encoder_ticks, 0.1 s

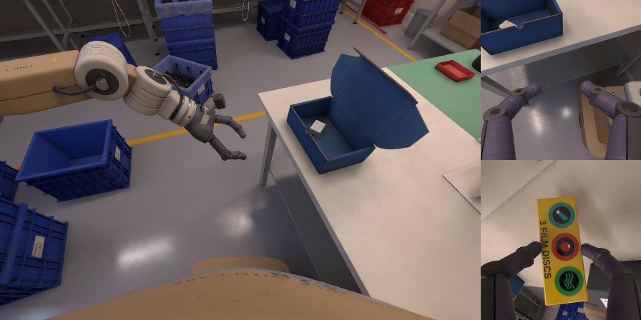R joints 65 134 -105 91 -43 44 -110, 34 -633 895, 40 24 -89, -90 29 -33, 47, tips 0 -32 146, 0 32 146. L joints 85 29 -91 97 -42 12 160, 405 -4 940, 0 -74 -67, -100 0 0, 49, tips 0 33 146, 0 -33 147. Torso joints 481. Base. Head 0 56. Camera 91 -2 1338, 56 0 -83, 0 -100 0
2785,3575,854,3078,1557,2543,796,47,0,-32,146,0,32,146,3014,2373,1012,3153,1573,2180,3873,49,0,33,146,0,-33,147,481,0,0,2048,2048,2686

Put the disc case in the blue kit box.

2790,3561,871,3098,1494,2650,907,32,0,-18,143,0,11,141,3014,2374,1012,3153,1573,2179,3873,49,0,33,147,0,-33,147,481,0,0,2048,2049,2686
